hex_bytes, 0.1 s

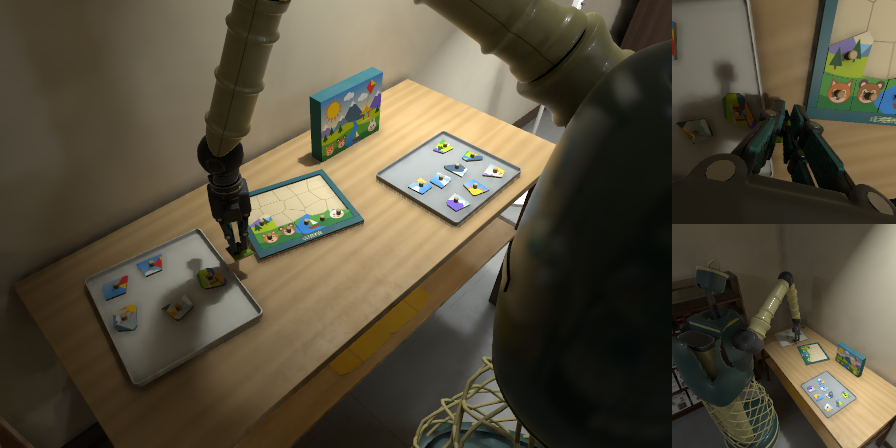R -220 775 756, 0 100 0, 96 0 28, 10. Base. Camera 859, 0 69 72, 100 0 0

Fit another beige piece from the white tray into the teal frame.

8F18DB81E7ED7E984DFFF800800800
